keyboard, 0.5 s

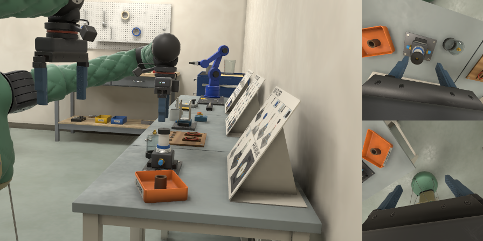R -247 106 824, 0 100 0, -41 0 -91, 110. L -46 199 1190, 0 100 0, 9 0 100, 70. Camera 1166, 1 17 98, 100 -5 0

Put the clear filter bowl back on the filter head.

L> a14 w53 q54 z16
